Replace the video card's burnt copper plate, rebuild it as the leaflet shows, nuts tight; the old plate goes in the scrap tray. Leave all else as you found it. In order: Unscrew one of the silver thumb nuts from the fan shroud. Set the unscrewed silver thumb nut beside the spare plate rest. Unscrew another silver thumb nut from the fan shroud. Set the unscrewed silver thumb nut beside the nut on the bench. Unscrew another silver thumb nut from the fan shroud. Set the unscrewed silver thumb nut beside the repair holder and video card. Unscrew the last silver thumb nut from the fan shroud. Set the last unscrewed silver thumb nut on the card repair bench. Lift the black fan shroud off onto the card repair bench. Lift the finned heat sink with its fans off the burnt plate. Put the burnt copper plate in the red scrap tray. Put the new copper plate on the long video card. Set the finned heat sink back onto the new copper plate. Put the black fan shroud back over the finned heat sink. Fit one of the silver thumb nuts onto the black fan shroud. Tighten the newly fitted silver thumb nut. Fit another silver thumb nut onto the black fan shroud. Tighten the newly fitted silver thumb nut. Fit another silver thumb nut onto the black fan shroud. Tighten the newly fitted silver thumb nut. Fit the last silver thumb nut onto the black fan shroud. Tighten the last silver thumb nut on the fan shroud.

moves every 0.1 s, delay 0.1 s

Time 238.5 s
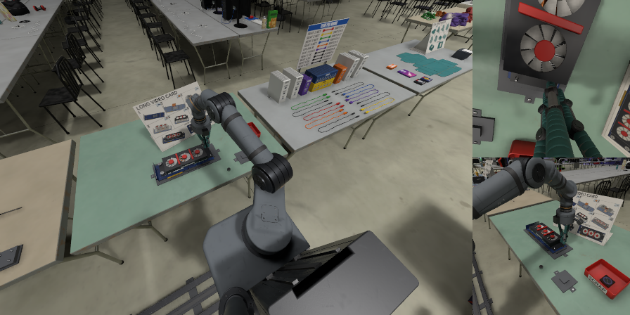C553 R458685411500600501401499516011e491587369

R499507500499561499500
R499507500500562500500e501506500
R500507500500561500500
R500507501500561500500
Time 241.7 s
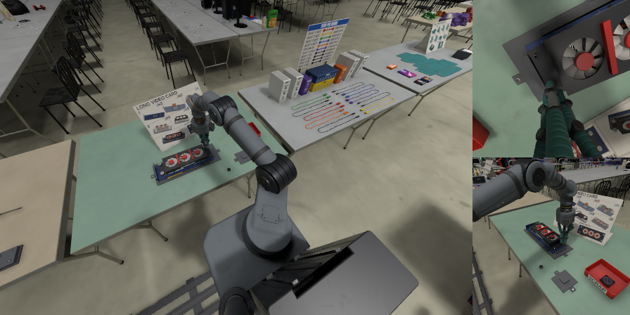C553 R458684411500600500437500422011e493589368

R500500500500440500500
R500500500500440500500
R500500500500440500500e500502500
R500500501500440500500
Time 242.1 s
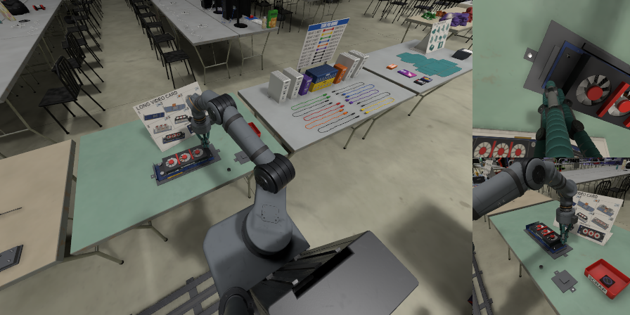C553 R458684411500600501521500402011e493588368

R500500500499440500500
R500500500499440500500
R500501500500440500500
R500500500500441501500
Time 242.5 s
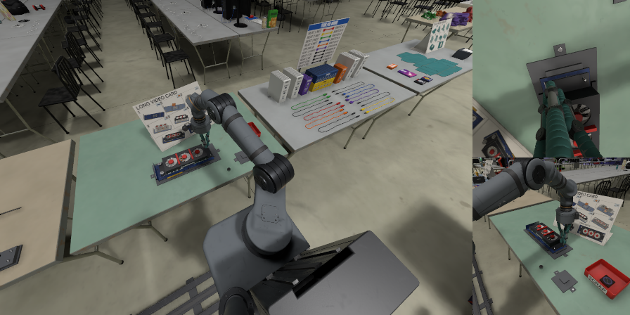C553 R458684411500600500590500456011e492587368

R500500500500440500500
R500500500500440500500e501503500
R500501500499440500500
R501500500499441500500
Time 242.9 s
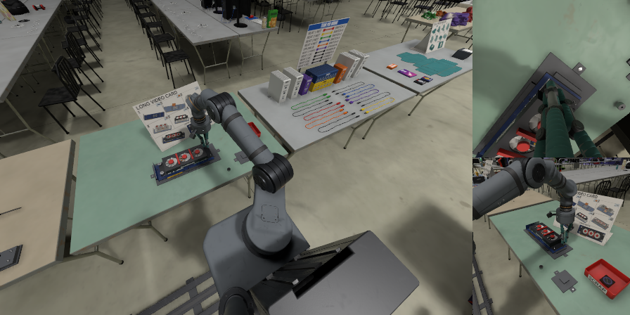C553 R458684411500600501590500543011e493587368

R500500500500440500500
R500500500500440500500
R500500500500440500500
R500500500500441500500
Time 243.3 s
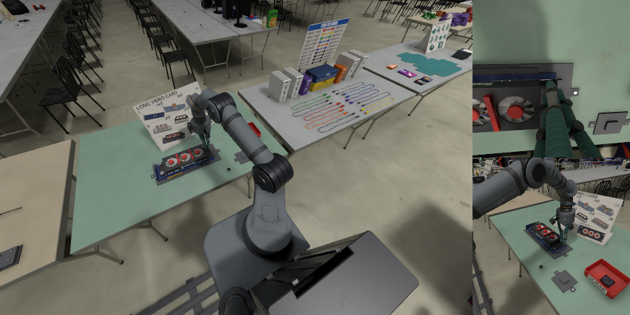C553 R459684411500600500523500597011e492586369

R500501500500440500500
R500500500500440500500e501503500
R500500500500440500500
R500500500500440500500
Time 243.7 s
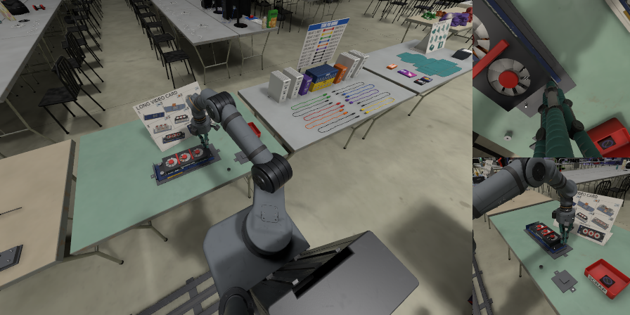C553 R459684411500600501439499579011e492586368

R500500500500441500500
R499501499500445500500
R500505500500465500500
R500508500500491500500
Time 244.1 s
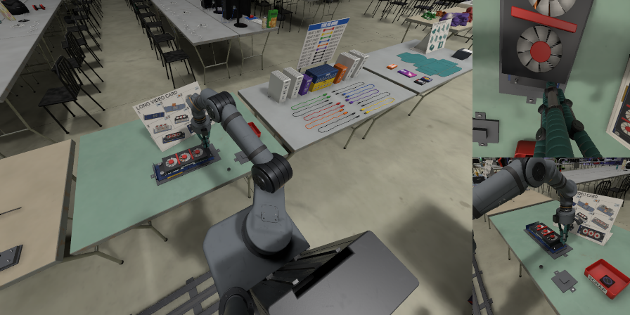C553 R458684411500600501400500504011e492586368

R500506501500523500500
R500507501499548499500
R500507501499559499500e500507501
R501507500500561500500e503506500
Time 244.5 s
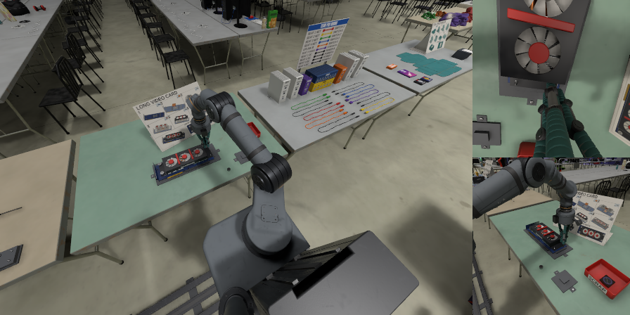C553 R458685411500600500404500527011e491586370

R501507500500561500500e502504500
R500507500500561500500e499503501
R500507500499561499500e500504500
R500507500499561500500e501506501
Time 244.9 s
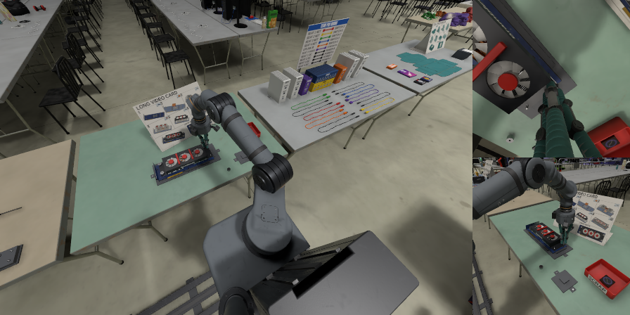C553 R458685411500600501461499592011e492587369

R500507500499561500500
R500507500500561500500
R500507500500561499500
R500507500499561500500
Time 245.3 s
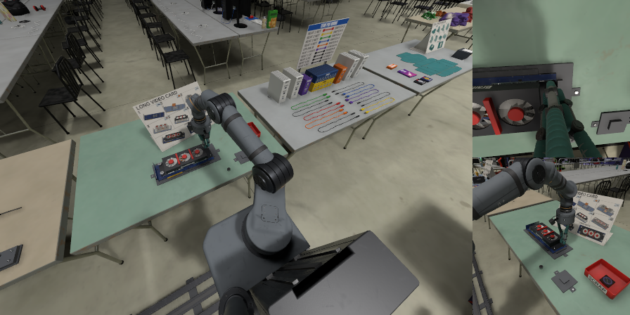C553 R458685411500600501548500588011e492587369

R500507500499561500500
R500507500500561500500e502507500
R500507500500561499500
R500507500500561500500
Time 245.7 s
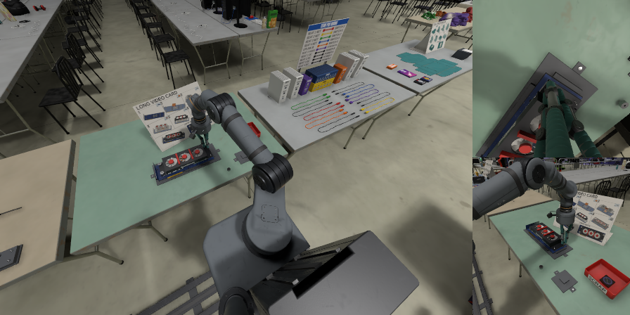C553 R458685411500600500598500518011e492588369

R500507500500561500500
R500507501500561500500
R499507501499561500500
R499507501499561499500e501506499
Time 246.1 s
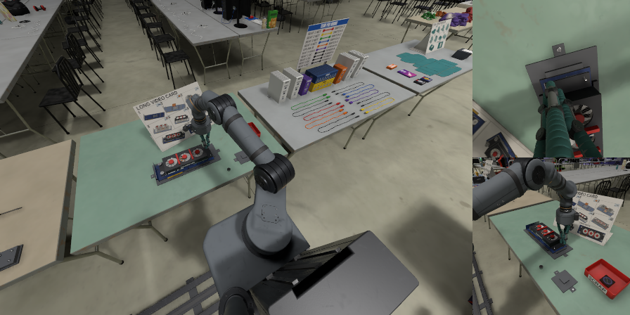C553 R458685411500600501575501434011e492588369

R500507501500561499500e500507500
R500507501500561499500e501505499
R500507501500561500500e502505500
R500507501500562500500e502506500
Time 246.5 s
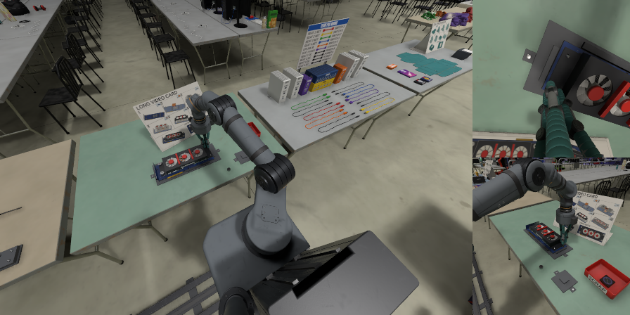C553 R458685411500600500496500400011e492589369

R500507501500561499500e500507500
R500507501500557499500
R500507501500536500500
R500507501500514500500
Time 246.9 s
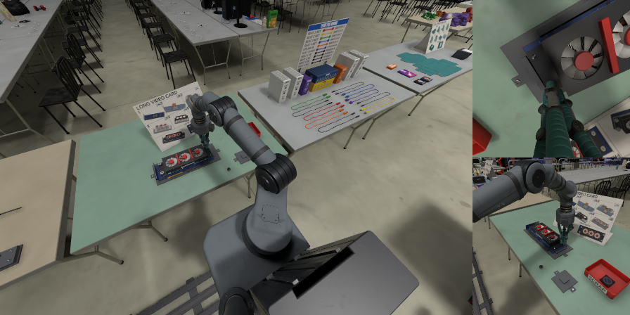C553 R458685411500600500420500440011e493590369

hold
hold
R500502501
R500498501500496500500
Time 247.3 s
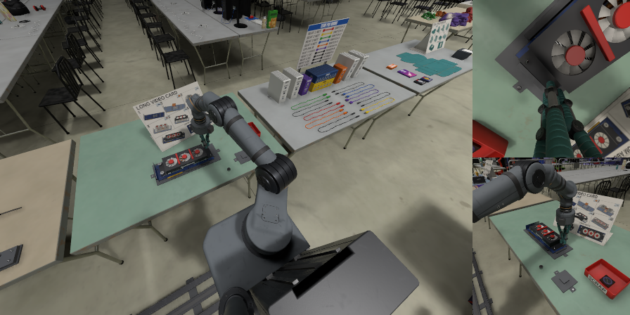C553 R458685411500600501414500449011e493590369

R500497501500476500500
R500498500500454500500
R500499499500443500500
R500500500500441500500
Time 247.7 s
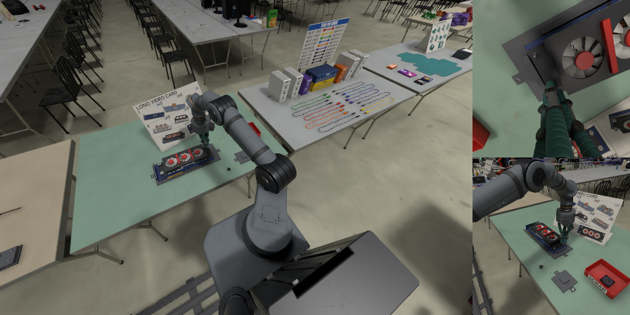C553 R458684411500600500437500423011e493589368

R500500500500440500500
R500501500500440500500e500501500
R500500500500441500500
R501500500500441500500
